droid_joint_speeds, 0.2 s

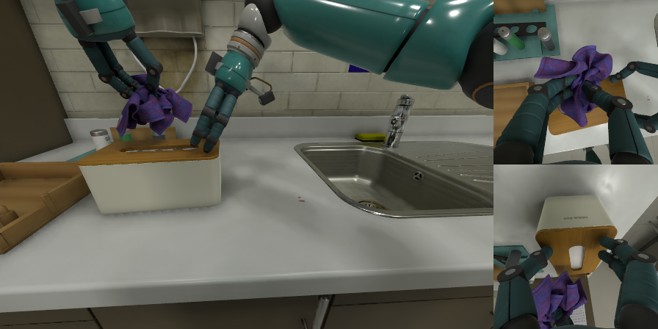R joints 76 25 -38 71 83 -91 -130, 526 29 990, -8 49 -87, -100 -5 6, 70, tips 0 -44 145, 12 43 146, -12 43 147. L joints 80 53 -47 101 -112 87 -43, 569 138 1066, 48 -15 -86, -24 -97 4, 3, tips 0 14 145, 12 -5 147, -12 -8 146. Torso joints 482. Base. Head -7 24. Camera 199 -11 1072, 91 -11 -41, -12 -99 0

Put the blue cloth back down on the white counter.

[0.00, 0.00, 0.00, 0.00, 0.00, 0.00, 0.00, 0.45, 0.000, 0.000, 0.000, 0.000, 0.000, 0.000, 0.000, 0.000, 0.000, 0.26, -0.58, -0.25, -0.97, -0.16, -0.17, -0.36, 1.00, 0.000, 0.000, 0.000, 0.000, 0.000, 0.000, 0.000, 0.000, 0.000, 0.000, 0.000, 0.000, 0.00, 0.00, 0.00]
